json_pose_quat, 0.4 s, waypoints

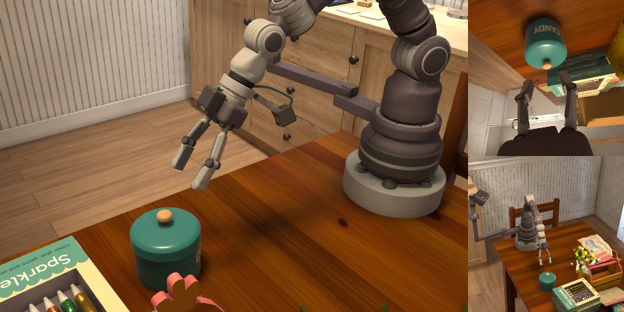R 382 -54 156, 55 -7 -83, 4 100 -6, 42. Camera 642 393 481, -51 -69 -51, -81 59 1
{"arm": {"position": [0.382, -0.054, 0.156], "rotation": [0.287, 0.012, 0.957, -0.033], "gripper": 0.042}}

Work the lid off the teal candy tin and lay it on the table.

{"arm": {"position": [0.419, -0.056, 0.105], "rotation": [0.297, 0.062, 0.953, -0.021]}}
